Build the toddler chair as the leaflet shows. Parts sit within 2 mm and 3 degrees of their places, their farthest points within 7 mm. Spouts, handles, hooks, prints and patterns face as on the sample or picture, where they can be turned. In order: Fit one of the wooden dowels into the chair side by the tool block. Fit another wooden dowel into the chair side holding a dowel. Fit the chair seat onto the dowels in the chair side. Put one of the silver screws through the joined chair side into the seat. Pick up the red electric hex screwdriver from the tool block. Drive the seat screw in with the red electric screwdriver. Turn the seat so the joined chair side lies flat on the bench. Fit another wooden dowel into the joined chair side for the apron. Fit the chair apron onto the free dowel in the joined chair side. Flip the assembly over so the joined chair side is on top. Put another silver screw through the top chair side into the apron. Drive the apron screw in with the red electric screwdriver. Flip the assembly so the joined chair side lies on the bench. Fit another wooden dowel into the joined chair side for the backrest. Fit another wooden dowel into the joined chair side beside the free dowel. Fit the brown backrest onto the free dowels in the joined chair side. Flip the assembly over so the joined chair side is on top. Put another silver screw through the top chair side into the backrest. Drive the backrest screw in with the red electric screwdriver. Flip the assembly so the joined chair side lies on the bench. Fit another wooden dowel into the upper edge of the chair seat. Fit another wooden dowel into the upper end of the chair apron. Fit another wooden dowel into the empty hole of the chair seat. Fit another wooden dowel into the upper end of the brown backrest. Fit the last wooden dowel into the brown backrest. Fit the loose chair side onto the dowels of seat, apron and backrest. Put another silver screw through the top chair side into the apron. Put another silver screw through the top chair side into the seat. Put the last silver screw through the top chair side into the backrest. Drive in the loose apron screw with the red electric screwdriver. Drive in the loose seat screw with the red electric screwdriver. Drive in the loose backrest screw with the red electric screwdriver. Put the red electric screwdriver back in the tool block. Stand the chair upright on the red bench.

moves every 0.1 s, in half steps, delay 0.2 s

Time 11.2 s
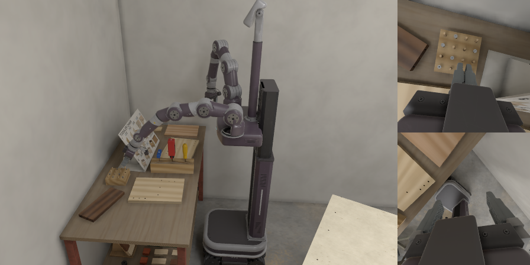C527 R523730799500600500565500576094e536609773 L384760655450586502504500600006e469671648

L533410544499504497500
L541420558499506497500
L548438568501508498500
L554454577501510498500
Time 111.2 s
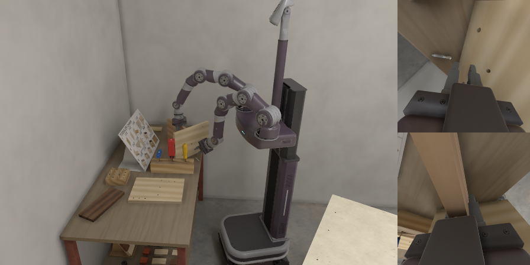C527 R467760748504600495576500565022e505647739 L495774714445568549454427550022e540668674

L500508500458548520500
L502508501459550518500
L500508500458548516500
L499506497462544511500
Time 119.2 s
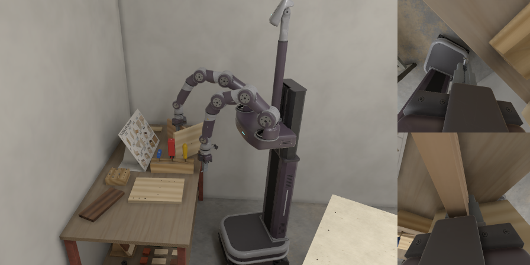C527 R467760748504600495576500564022e504646739 L508781664499600500452499587005e530656654

L489498455496432499500
L486498457496434499500
L483498457497434501500
L480498458497434501500
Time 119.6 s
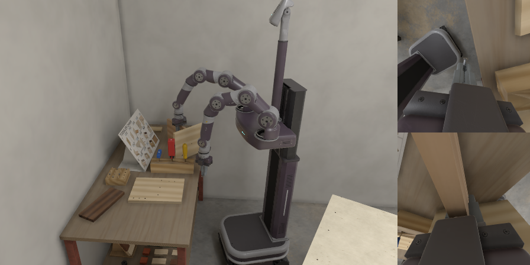C527 R467760748504600495576500564022e504646739 L507781652501600497411502546005e528656647

L476498460496434499500
L475498462496434499500
L471498464496434499500
L468498465496434499500
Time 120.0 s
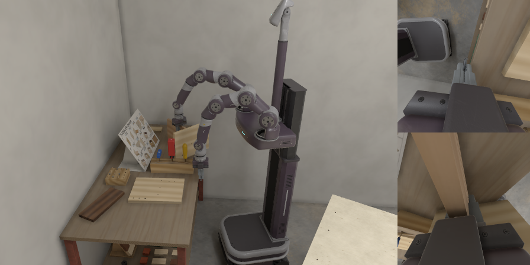C527 R467760748504600495576500564022e504646739 L502781643504600496400504497005e525658640

L464496464494432501500
L464498464493434500500
L466498468496442499500
L472498474494452501500
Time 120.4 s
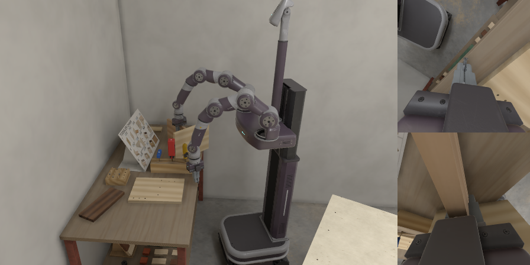C527 R467760748504600495576500564022e504646739 L494780635507600495414503448005e523661634

L481498482496466502500
L488498489497478501500
L496496495
hold
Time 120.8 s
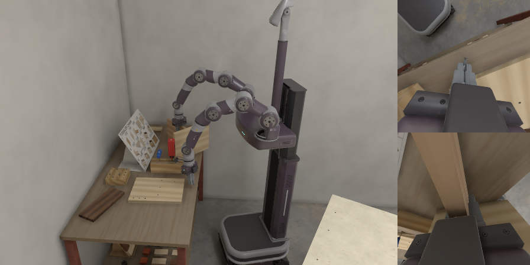C527 R467760748504600495576500565022e504646739 L488780630509599494439501421005e520664631

L502498497502500501500
hold
L503498499
hold
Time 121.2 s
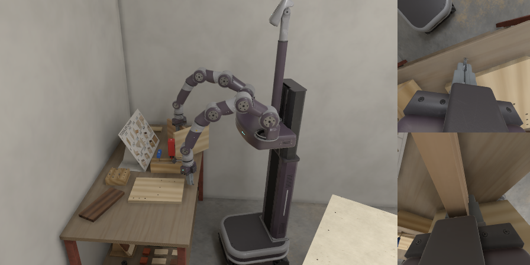C527 R467760748504600495577500564022e504646739 L487780629509599494443501418005e520664630

hold
hold
hold
hold
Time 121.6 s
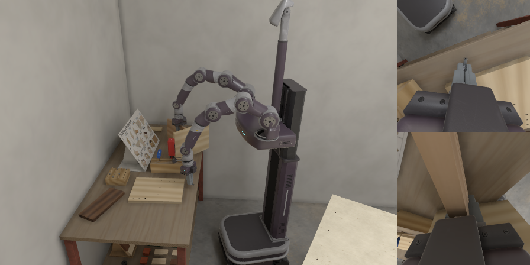C527 R467760748504600495576500565022e504646739 L487780629509599494443501418005e520664630

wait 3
L501502498
L501506498
L503510499499500502500
L504514498
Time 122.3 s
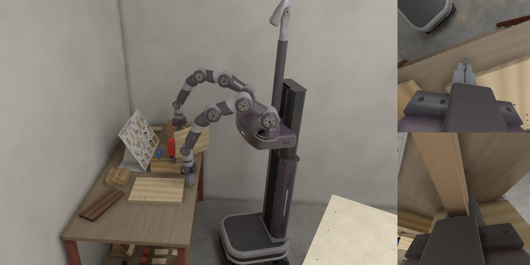C527 R467760748504600495576500564022e504646739 L487781629509599494443501418005e520665630

L504518498
L501518498
L503516499499498502500
L503512499
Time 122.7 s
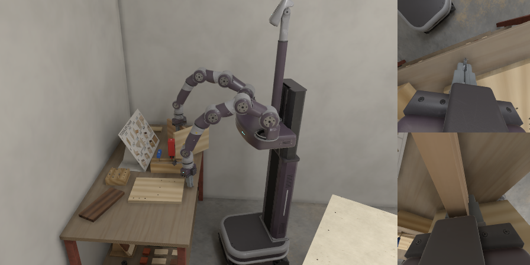C527 R467760748504600495576500564022e504646739 L487785629509599494443500418005e520668630

L504508498
L502506497
L501504498
hold
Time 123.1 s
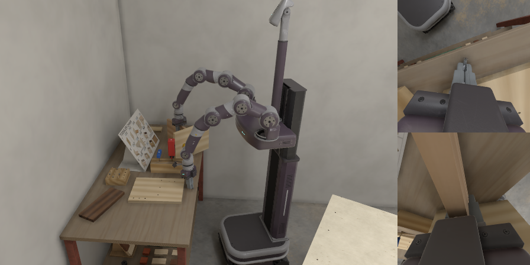C527 R467760748504600495576500564022e504646739 L487788629509599493444499417005e520671631

hold
hold
hold
hold
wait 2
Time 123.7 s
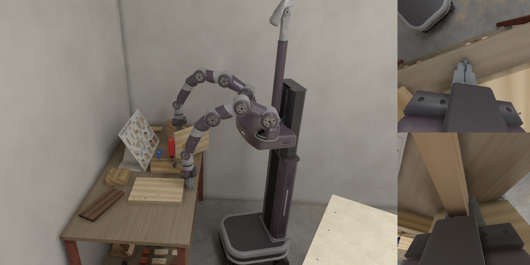C527 R467760748504600495576500564022e504647739 L486788629508599493444499417005e519672631

hold
L504500498502500501515
hold
hold
hold
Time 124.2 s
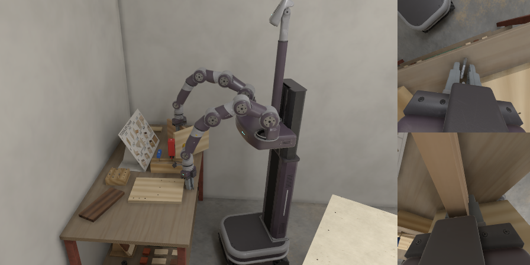C527 R467760748504600495576500564022e504647739 L486788629508599494443499418019e520672631

hold
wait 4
L503496499
L504488498
L502476494502500504500
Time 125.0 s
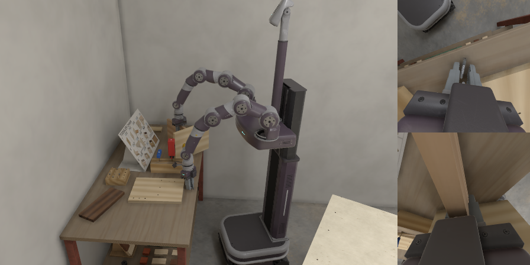C527 R467760748504600495576500565022e504646739 L486788629508599494444500417020e520671630

L500470486502496511500
L496468466503490524500
L493470445506484538500
L493476428507480550500
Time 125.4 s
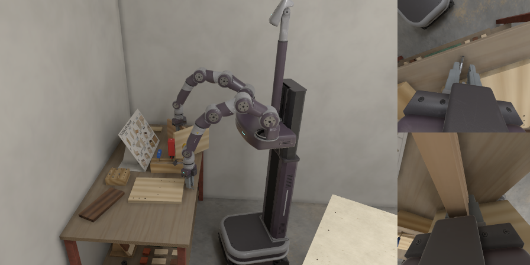C527 R467760748504600495576500564022e504646739 L486783627502600495445497416020e520667629

L492482418505480558500
L494488436511486560500
L498494470522496558500
L504498519533512551500
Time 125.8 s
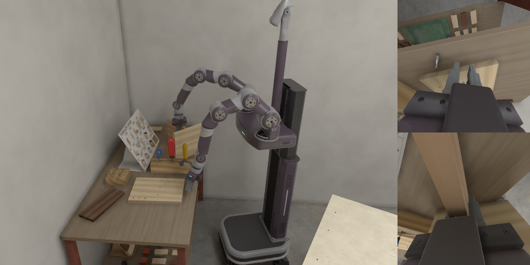C527 R467760748504600495576500565022e504646739 L484779614470595498459485410020e526658618

L511498555541524544500
L520492568541530537500e493556452
Re499500502 L525488567537532532500e489552459
Re499500502 L523490552528524523500e496544471
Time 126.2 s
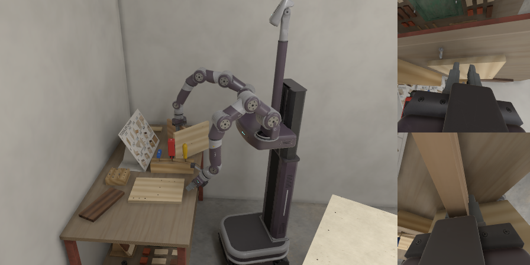C527 R467760748504600495576500565022e504647739 L485778618436572525457492410020e530666607

L518494534517516514500
L511496517509510508500
hold
hold
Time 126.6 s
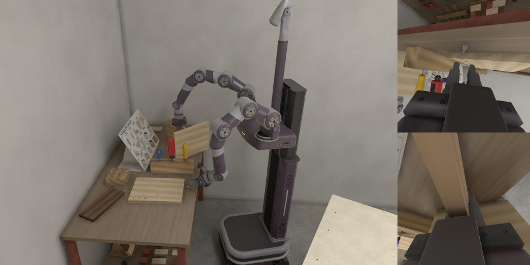C527 R467760748504600495576500564022e504646739 L489777628432557546444500417020e528674601

hold
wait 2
L503502499
L503506499
L503514499500498500500
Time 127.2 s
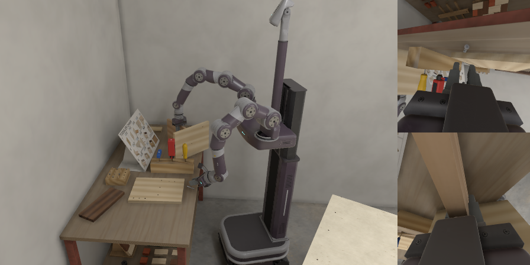C527 R467760748504600495576500565022e504646739 L489777628432556547443500418020e529675600

L503520499502498501500
L502524501502498501500
L501524498
L503520499
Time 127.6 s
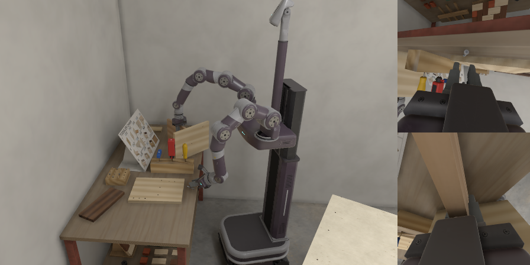C527 R467760748504600495576500565022e504646739 L489780628431555547444500417020e529679600

L503516499
L503510499
L503508499
hold
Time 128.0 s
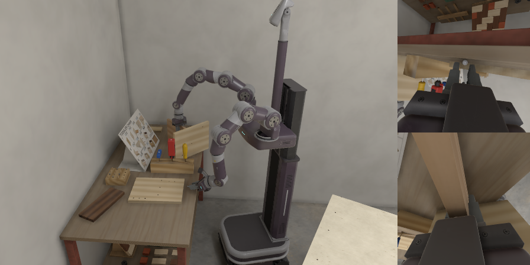C527 R467760748504600495577500564022e504646739 L489785628431555547444500417020e529684601

L503504499
L503504499500498500500
hold
hold
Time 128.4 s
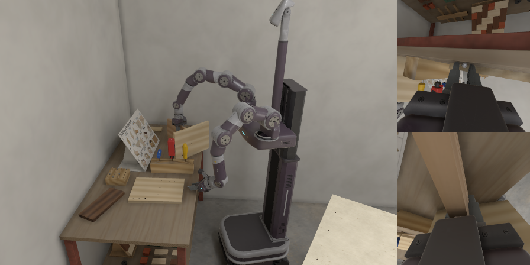C527 R467760748504600495577500564022e504646739 L489786628431555547444500417020e529685601

hold
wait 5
L503502499
hold
L504500498
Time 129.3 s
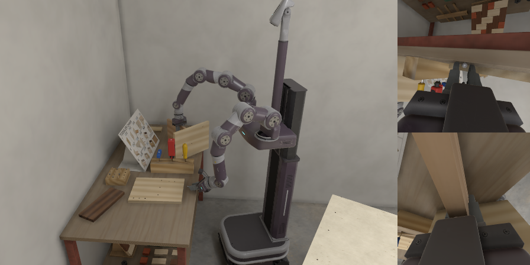C527 R467760748504600495576500564022e504647739 L489786628430555546445500416020e529685601

hold
hold
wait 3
L504500498500500500480
hold
